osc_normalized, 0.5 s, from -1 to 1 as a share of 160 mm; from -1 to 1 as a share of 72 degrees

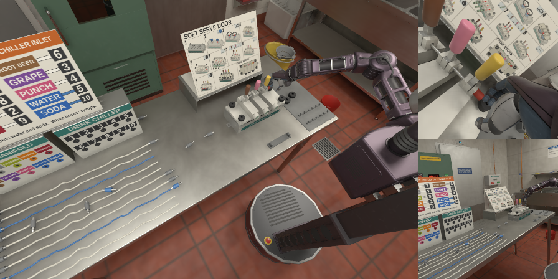R 575 66 959, 0 -3 -100, 94 33 -1, 29, tips 13 19 104, 20 59 105, 6 60 105, -8 34 55, -18 33 50. Base. Camera -60 638 1703, 48 -18 -86, -29 -96 4

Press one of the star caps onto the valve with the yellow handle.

[-0.014, -0.406, -0.129, 0.101, 0.056, 0.137, -0.35, 0.000, -0.082, 0.000, 0.003, 0.086, 0.000, 0.001, 0.075, 0.001, 0.000, 0.000, 0.000, 0.000, 0.000, 0.000, 0.000, 0.000, 0.000]
